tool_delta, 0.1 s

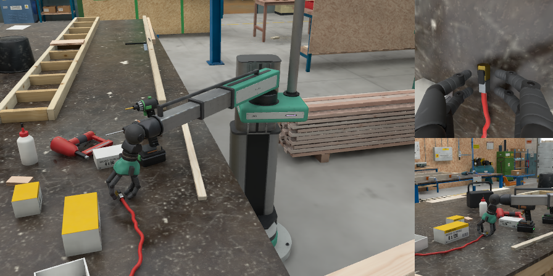R -332 835 1268, -27 95 -15, 83 31 46, 41, tips 19 -30 147, 18 27 146, -18 27 146, -18 -29 146. Camera 856, 0 43 90, 100 0 0

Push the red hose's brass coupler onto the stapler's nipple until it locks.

R500499501500500500502t500502500i500502501m500502501r500501500
